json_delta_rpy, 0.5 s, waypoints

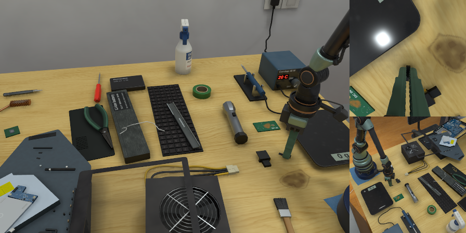R 233 -85 16, 0 0 -100, -9 100 0, 5. Camera 157 569 582, 44 -66 -61, -83 -56 2

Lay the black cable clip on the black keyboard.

{"arm": {"position": {"x": 49.9, "y": 7.4, "z": 57.0}, "rotation": {"roll": 0.2, "pitch": 0.5, "yaw": 0.3}, "grip": 0.00}}
